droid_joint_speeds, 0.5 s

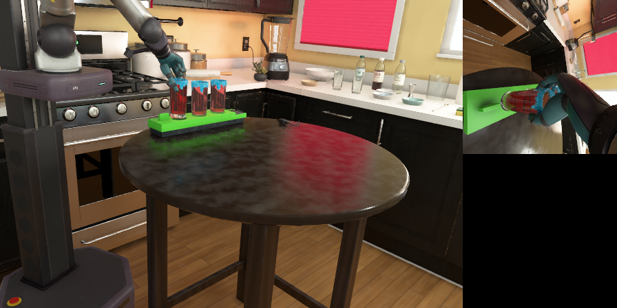R joints 31 30 57 127 44 22 -144, 373 234 1072, 39 18 -91, -42 91 0, 54, tips 16 11 124, 24 79 126, 6 80 125, -10 42 56, -22 42 51. Torso joints 806. Base. Camera 1111 -949 1308, -37 87 -33, 91 41 6

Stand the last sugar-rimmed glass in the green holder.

[-0.02, 0.11, -0.01, 0.01, -0.01, -0.09, -0.05, 0.59, 0.000, 0.000, 0.000, 0.000, 0.000, 0.000, 0.000, 0.000, 0.000, 0.000, 0.000, 0.000, 0.000, 0.000, 0.000, 0.000, 0.000, 0.000, 0.000]
